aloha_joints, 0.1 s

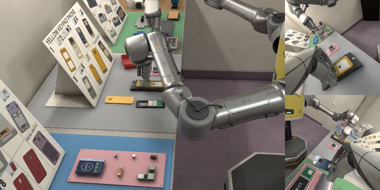R joints 75 69 -44 83 126 -96 -46, 622 -318 100, -12 0 -99, 0 100 0, 8, tips 17 34 123, 18 67 124, 7 48 68, -11 47 60. L joints 74 42 -46 99 99 -78 -21, 634 28 22, 0 0 -100, -1 100 0, 6, tips 17 -35 122, 19 -67 124, 7 -47 80, -11 -44 71. Torso joints 453. Base. Camera 467 1250 740, 13 -84 -53, -99 -13 -4
[1.285, 0.726, -0.797, 1.720, 1.723, -1.359, -0.359, 0.06, 0.017, -0.035, 0.122, 0.019, -0.067, 0.124, 0.007, -0.047, 0.080, -0.011, -0.044, 0.071, 1.317, 1.198, -0.765, 1.454, 2.205, -1.681, -0.811, 0.07, 0.017, 0.034, 0.123, 0.018, 0.067, 0.124, 0.007, 0.048, 0.068, -0.011, 0.047, 0.060, 0.453, 0.000, 0.000, 0.000]

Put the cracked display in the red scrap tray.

[1.284, 0.726, -0.797, 1.720, 1.722, -1.358, -0.359, 0.05, 0.017, -0.036, 0.122, 0.019, -0.067, 0.124, 0.007, -0.047, 0.080, -0.011, -0.044, 0.071, 1.317, 1.198, -0.765, 1.454, 2.205, -1.681, -0.811, 0.00, 0.018, 0.049, 0.118, 0.021, 0.052, 0.117, 0.007, 0.048, 0.068, -0.011, 0.047, 0.061, 0.453, 0.000, 0.000, 0.000]
